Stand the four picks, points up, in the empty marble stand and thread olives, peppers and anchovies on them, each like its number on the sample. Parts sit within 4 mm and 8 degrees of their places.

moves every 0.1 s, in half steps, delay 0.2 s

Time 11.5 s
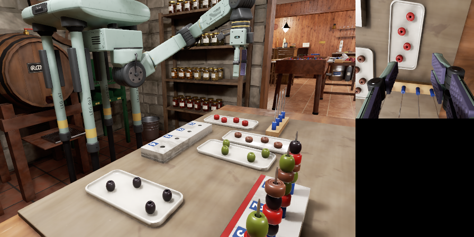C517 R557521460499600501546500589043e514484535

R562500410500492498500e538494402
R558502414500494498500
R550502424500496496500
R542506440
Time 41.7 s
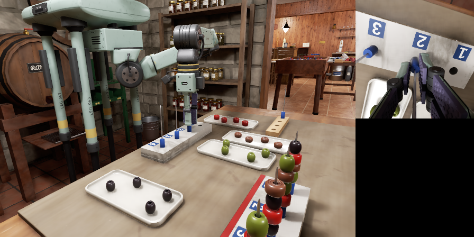C517 R507554419500600500532500595012e531494506

R500510500
R500506500
hold
hold
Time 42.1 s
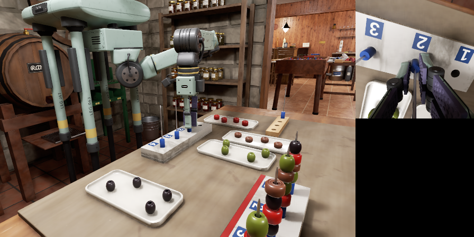C517 R507556419500600500532500595012e531495506

R500500500500500500520
hold
hold
hold
hold
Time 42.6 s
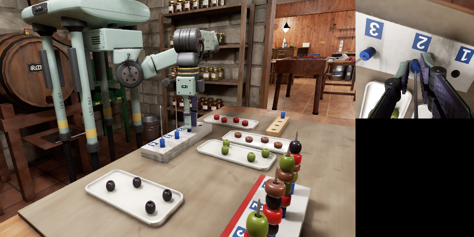C517 R507556419500600500532500595019e531495506

hold
R500492500
R500478500
R500456500
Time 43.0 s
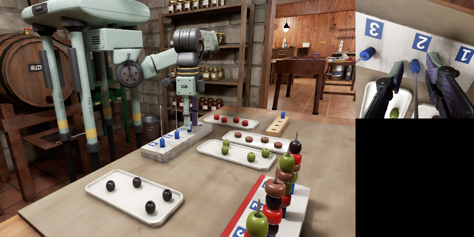C517 R507556419500600500532500595032e531495506

R500430500500496500500
R500410500500494500500
R500396500500494500500e480450498
R508396504500494500500e478452500
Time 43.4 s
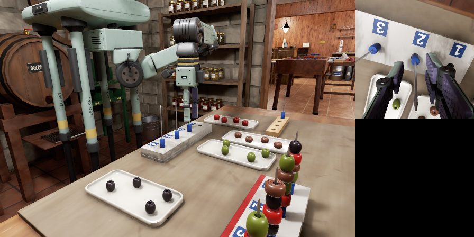C517 R507547419500600500532500595032e530492506

R520398508500492500500e478458504
R540412516502492500500
R566434526502494500500
R588460534500494500500
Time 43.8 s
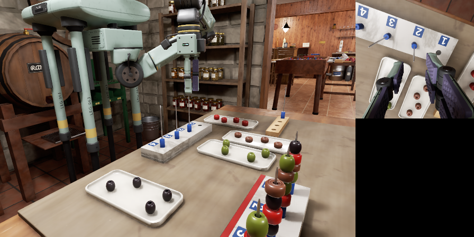C517 R509525420500600499527501596032e526482507

R598484540500492500500
R600498542502492500500
R602506542502492500500
R602510542500492498500e500516522
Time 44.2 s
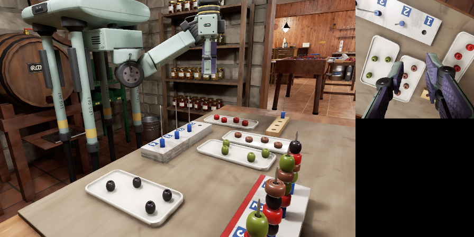C517 R525515426500600499522501598032e524483512

R604510544500492498500e500512518
R600508542500494498500
R602508542502492498500
R602508540502492498500
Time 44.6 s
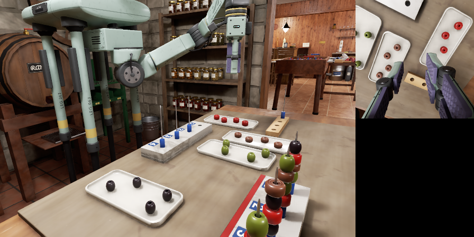C517 R547516435499600499516501599032e525486517

R600508540500494498500
R600510542500492498500
R600512542502492498500
R598518538502494498500
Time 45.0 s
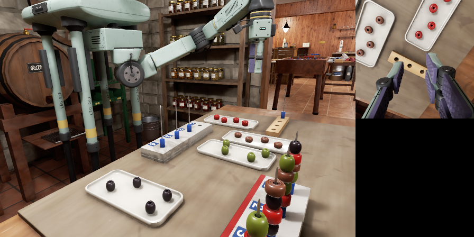C517 R569517444499600499511501599032e526489516

R598530538500492498500
R586552534500492498500
R568574526500494496500
R546594518502494496500
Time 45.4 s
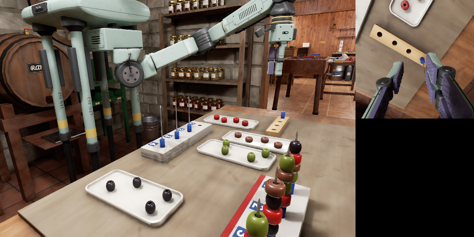C517 R590521452498600500506501600032e529492511

R522604508502492498500
R506596502500494498500
R502584500500496498500
R500564500
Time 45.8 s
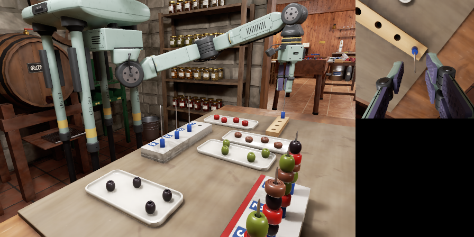C517 R600539456499600500500500600032e532501511

R500544500
R500522500
R500508500
hold
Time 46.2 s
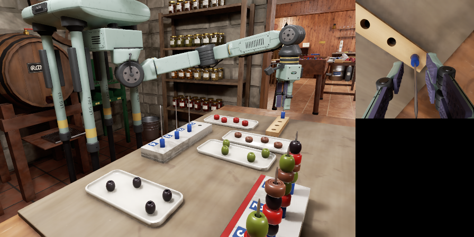C517 R600553456500600500499500600032e532508514

hold
R500508500
R500516500
R500518500
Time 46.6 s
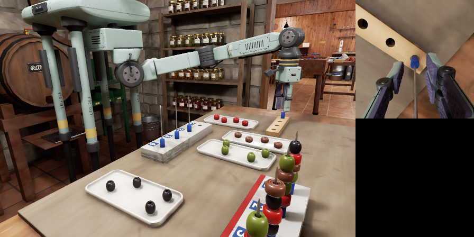C517 R600554456500600500499500600032e532508515

R500514500
R500508498
R500504498
R500502500
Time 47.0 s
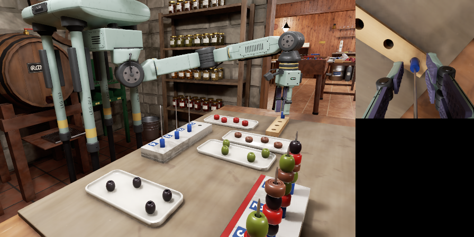C517 R600558456500600500499500600032e532510515

R500502500500498500477
R500500500
hold
hold
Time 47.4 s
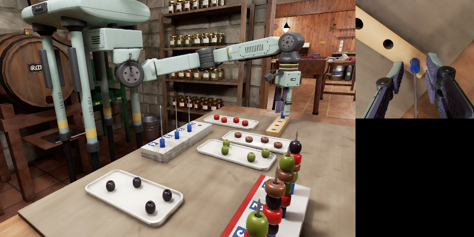C517 R600558456500600500498500600031e533510515

hold
hold
hold
hold
